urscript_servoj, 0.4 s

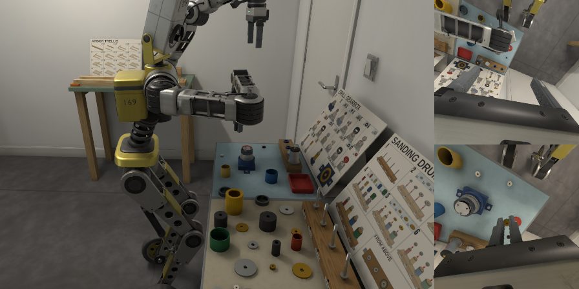R joints 89 33 -84 120 92 -94 58, 345 -78 119, 0 1 -100, -50 87 0, 12. L joints 151 -17 -138 37 -9 110 -139, 401 -47 452, 0 0 -100, 0 100 0, 110. Torso joints 371. Base. Camera 83 -1243 613, 13 89 -43, 99 -15 0
servoj([1.5584, 0.5674, -1.4735, 2.0934, 1.6032, -1.6481, 1.0079]) # right
rq_move(228) # right
servoj([2.6313, -0.2911, -2.4087, 0.6487, -0.1496, 1.9217, -2.4248]) # left
rq_move(0) # left
set_torso([0.371])
set_base([0.000, 0.000, 0.0000])

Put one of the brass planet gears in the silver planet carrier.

servoj([1.5277, 0.8745, -1.4438, 2.1813, 1.6051, -1.6628, 0.5350]) # right
rq_move(254) # right
servoj([2.6317, -0.2903, -2.4090, 0.6497, -0.1500, 1.9216, -2.4253]) # left
set_base([0.000, 0.000, 0.0001])
